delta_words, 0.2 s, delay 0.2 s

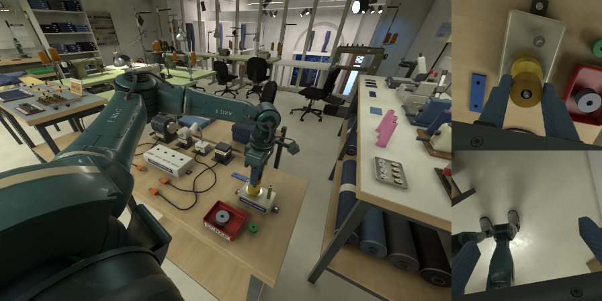R 480 320 -51, 0 100 0, 74 0 -67, 110. L 99 394 412, -2 100 -1, -53 -1 -85, 33. Base. Head 42 35. Camera 501, 0 57 82, 100 0 0

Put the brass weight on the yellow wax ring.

R right 0 L right 1 down 8 close 33
